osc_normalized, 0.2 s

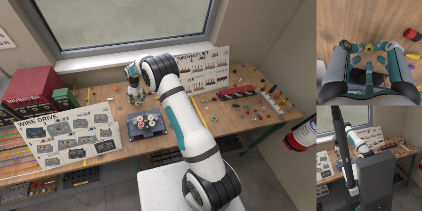R 685 161 900, -1 0 -100, -57 -82 0, 46, tips 0 -31 146, 29 -10 147, 18 25 146, -18 25 147, -30 -10 147. Base. Camera 16 171 1701, 59 -14 -80, -23 -97 0

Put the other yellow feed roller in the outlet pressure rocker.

[-0.001, 0.000, -0.122, 0.008, -0.011, -0.145, 0.42, 0.000, 0.000, 0.000, 0.000, 0.000, 0.000, 0.000, 0.000, 0.000, 0.000, 0.000, 0.000, 0.000, 0.000, 0.000, 0.000, 0.000, 0.000]
